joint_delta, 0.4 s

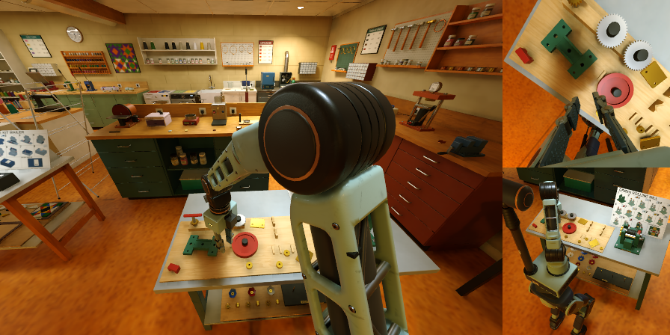R joints -33 21 7 114 -4 45 -20, 370 271 115, 1 0 -100, 89 -46 1, 32. Torso joints 340. Base. Camera 9 143 678, 84 8 -54, 9 -100 0

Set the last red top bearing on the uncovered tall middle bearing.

R414575536419472506544500 B500500500
